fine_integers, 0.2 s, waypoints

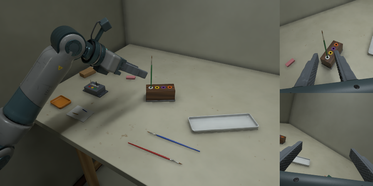R 572 -344 247, 93 36 -7, 37 -91 21, 128. L 742 160 141, 70 -38 -60, -48 -88 0, 42. Camera 206 -108 470, 73 37 -57, 42 -91 -4
57197,-34378,24652,-21304,-6413,-20646,12800,74212,16026,14083,25474,-6480,12720,4231

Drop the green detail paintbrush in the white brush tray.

57253,-34409,24601,-21300,-6414,-20652,12800,76842,14764,11736,25403,-6599,12887,4231
